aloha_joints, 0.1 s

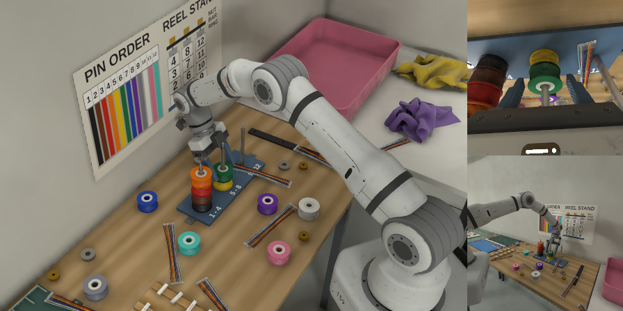R joints 69 65 64 -7 77 -12, 244 -561 849, -26 37 -89, -81 -58 0, 70. Torso joints 549. Base. Camera 627 495 1896, -27 -70 -66, -93 36 1
[1.211, 1.135, 1.124, -0.118, 1.346, -0.211, 0.64, 0.549, 0.000, 0.000, 0.000]

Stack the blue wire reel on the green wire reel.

[1.211, 1.130, 1.125, -0.118, 1.349, -0.211, 0.64, 0.549, 0.000, 0.000, 0.000]
